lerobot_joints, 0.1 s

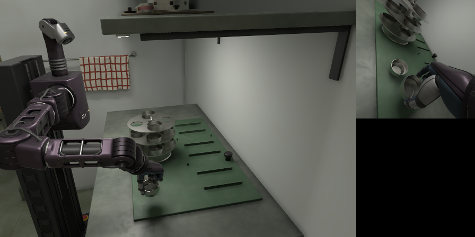R joints 89 88 -95 94 119 -60 -55, 423 -388 928, 0 1 -100, 62 78 1, 33, tips 12 8 105, 13 71 106, 6 36 56, -8 34 50, -18 33 45. Torso joints 622. Base. Camera 499 -1017 1424, 3 92 -39, 100 -4 -3
{"j1.pos": 89.5, "j2.pos": 87.8, "j3.pos": -94.7, "j4.pos": 94.1, "j5.pos": 119.3, "j6.pos": -60.3, "j7.pos": -54.6, "grip.pos": 41, "thumb_x.pos": 12.2, "thumb_y.pos": 7.7, "thumb_z.pos": 104.6, "index_x.pos": 13.0, "index_y.pos": 70.8, "index_z.pos": 105.6, "middle_x.pos": 5.7, "middle_y.pos": 36.5, "middle_z.pos": 55.7, "ring_x.pos": -8.1, "ring_y.pos": 33.8, "ring_z.pos": 50.4, "little_x.pos": -17.5, "little_y.pos": 32.9, "little_z.pos": 45.4, "t1.pos": 622.2, "forward.pos": 0.0, "left.pos": 0.0, "turn_left.pos": 0.0}

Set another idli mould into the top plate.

{"j1.pos": 94.1, "j2.pos": 88.1, "j3.pos": -88.7, "j4.pos": 98.7, "j5.pos": 117.3, "j6.pos": -68.4, "j7.pos": -46.9, "grip.pos": 23, "thumb_x.pos": 12.6, "thumb_y.pos": 19.2, "thumb_z.pos": 103.7, "index_x.pos": 12.9, "index_y.pos": 59.6, "index_z.pos": 104.7, "middle_x.pos": 5.7, "middle_y.pos": 36.5, "middle_z.pos": 53.7, "ring_x.pos": -8.1, "ring_y.pos": 33.8, "ring_z.pos": 48.4, "little_x.pos": -17.5, "little_y.pos": 33.9, "little_z.pos": 43.4, "t1.pos": 622.2, "forward.pos": -0.1, "left.pos": -0.1, "turn_left.pos": 0.0}
